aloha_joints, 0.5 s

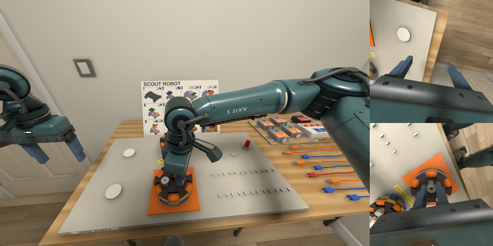R joints 108 19 -98 113 -75 82 -160, 343 -11 97, 0 0 -100, -96 30 0, 22. L joints 109 71 -90 114 -77 104 -134, 385 323 158, 0 0 -100, -1 100 0, 90. Torso joints 296. Base. Head -4 32. Camera 118 -6 425, 84 -6 -53, -7 -100 0
[1.895, 1.232, -1.562, 1.991, -1.343, 1.810, -2.342, 0.82, 1.889, 0.326, -1.704, 1.978, -1.306, 1.426, -2.799, 0.20, 0.296, 0.000, 0.000, 0.000, -0.069, 0.561]

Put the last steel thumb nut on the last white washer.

[1.895, 1.232, -1.562, 1.991, -1.344, 1.810, -2.342, 0.82, 1.884, 0.324, -1.716, 1.981, -1.316, 1.414, -2.735, 0.12, 0.296, 0.000, 0.000, 0.000, -0.067, 0.564]
